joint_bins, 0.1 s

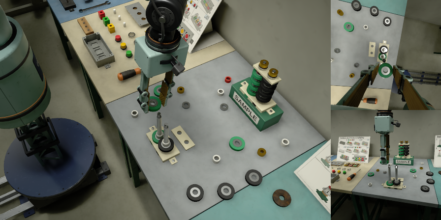R joints 49 36 120 -9 30 -132, 421 -480 209, -12 2 -99, -99 -2 12, 54. Torso joints 227. Camera 159 -1014 970, 29 52 -81, 87 -49 0

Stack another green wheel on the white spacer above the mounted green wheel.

129 130 126 128 129 127 66 128
